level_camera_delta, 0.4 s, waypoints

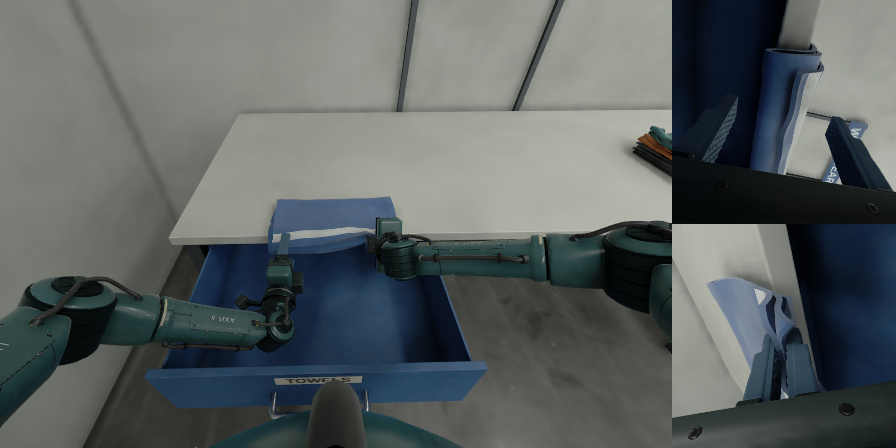R 106 497 509, -3 56 83, 0 83 -56, 7. L -117 523 483, 0 3 100, 0 -100 3, 77. Base. Head 0 42. Camera 1334, 0 67 74, 100 0 0

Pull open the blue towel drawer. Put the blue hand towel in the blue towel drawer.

R500500500500500500497 L500501536515500500487 B500500500 E500499
